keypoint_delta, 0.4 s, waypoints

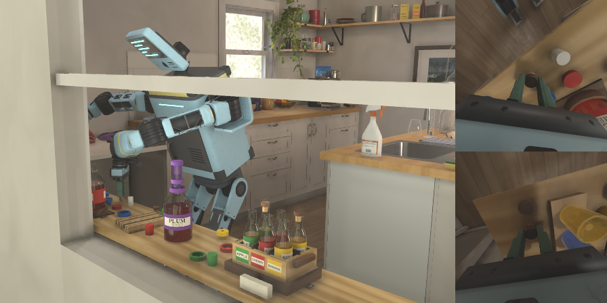R -884 558 2407, -1 100 0, 70 0 -71, 25. L -473 558 2049, -1 100 0, -9 0 -100, 25. Base. Camera 599, 0 18 98, 100 0 0

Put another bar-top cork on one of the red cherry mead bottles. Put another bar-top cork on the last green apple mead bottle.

R527401469505500495497500504 L541401458500500507499500495 B500500500
